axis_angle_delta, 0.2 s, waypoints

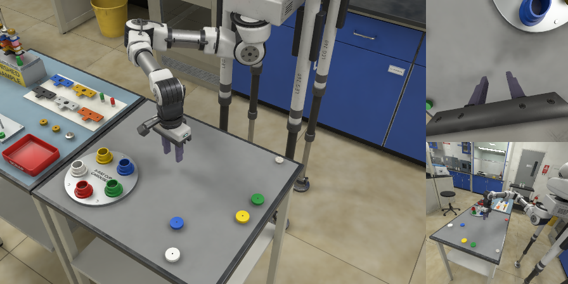R 682 -4 66, 1 0 -100, -19 -98 0, 40. Base. Camera 1393 579 972, -62 -39 -69, -53 85 0

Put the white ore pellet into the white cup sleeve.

position: -3.3 4.3 -0.3; rotation: 0.72 0.69 0.10 0.3
base: 0.0 0.0 0.0
